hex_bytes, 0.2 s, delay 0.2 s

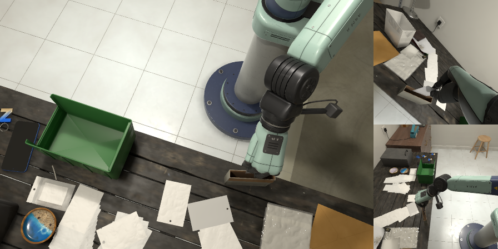R 193 712 165, -6 100 -1, -15 -2 -99, 0, tips 15 40 125, 17 52 126, 6 43 68, -10 41 60, -22 40 55. Camera 902, 3 94 35, 100 -3 0

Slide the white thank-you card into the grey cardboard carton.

7FE80084A7E97D5868FFF800800800800800800800800800800800800800800800
